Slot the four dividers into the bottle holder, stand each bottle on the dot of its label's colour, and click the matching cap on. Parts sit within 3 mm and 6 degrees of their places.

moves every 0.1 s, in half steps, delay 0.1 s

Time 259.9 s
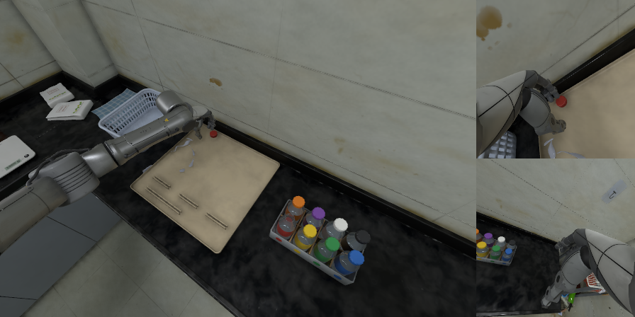C553 R569564228500600500582500558104t509490633i525612635m507613635r489613631e566541132 L461659405500600500446500416050t513483634i525416635m507416635r489457571e396601312

L499498498
hold
hold
L503512501
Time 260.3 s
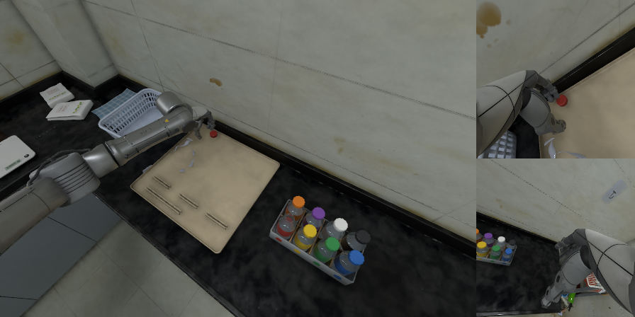C553 R569564228500600500582500558104t509490633i525612635m507613635r489613631e566541132 L461659405500600500446500416050t513483634i525416635m507416635r489457571e396601312

L506526504
L509534507
L509534507501500502500
L505524502
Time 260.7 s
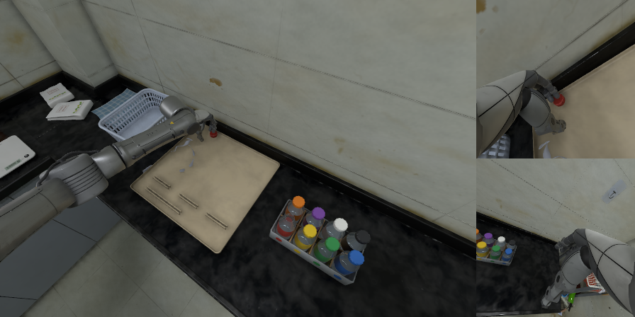C553 R569564228500600500582500558104t509490633i525612635m507613635r489613631e566541132 L463666407500600500446500416050t513483634i525416635m507416635r489457571e403602312

L501514497
L497506497
hold
L499506496m500499501
